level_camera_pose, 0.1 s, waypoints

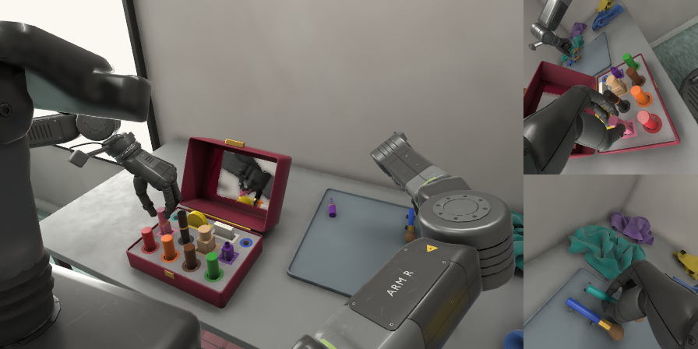R 406 502 607, 13 98 17, 95 -8 -29, 1, tips 15 35 124, 16 57 125, 7 45 63, -10 43 56, -22 42 51. L -224 445 561, 0 100 0, -98 0 20, 11, tips 26 -33 123, 25 -64 126, 5 -54 123, -9 -43 56, -22 -41 51. Base. Camera 559, 0 53 85, 100 0 0
R601625402513598517595492471001t500500500i500500500m500500500r500500500l500500500 L444611390500600500402500520011t500500500i500500500m500500500r500500500l500500500 B500500500

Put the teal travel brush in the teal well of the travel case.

R589622398522597514597479491000t501513496i502487495l501499500 L444600390500600500402500520036t492512501i499492499m501482502r499502505l500502504
